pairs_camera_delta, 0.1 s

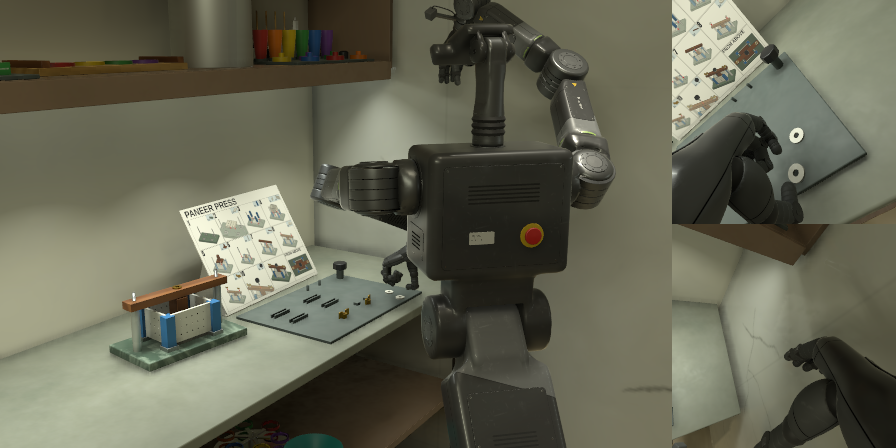R 307 -387 2021, 1 97 24, -18 -23 96, 96, tips 15 -12 123, 21 106 124, 4 106 125, -13 107 122, -28 104 102. L 174 178 2047, 0 97 24, 81 13 -56, 21, tips 16 -22 107, 17 -72 108, 6 -43 75, -10 -41 66, -21 -39 60. Base. Camera 1515, -1 -97 -24

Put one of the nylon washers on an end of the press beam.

R: position x=+0 y=+0 z=+0 rotation rx=+0.1 ry=+0.0 rz=-0.1 | L: position x=-1 y=+4 z=+1 grip=+1 thumb thumb_x=+0 thumb_y=+0 thumb_z=+0 index index_x=+0 index_y=+0 index_z=+0 middle middle_x=+0 middle_y=+0 middle_z=+0 ring ring_x=+0 ring_y=+0 ring_z=+0 little little_x=+0 little_y=+0 little_z=+0 | base forward=+0 left=+0 turn_left=+0.0
